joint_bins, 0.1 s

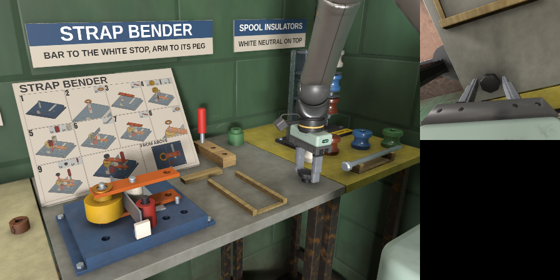R joints -35 34 -40 125 -141 -34 -115, 447 4 24, 0 -1 -100, 99 -17 0, 54. Torso joints 529. Camera -101 646 404, 80 -50 -33, -54 -84 -2

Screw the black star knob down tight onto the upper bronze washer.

128 128 128 128 128 128 128 92 128
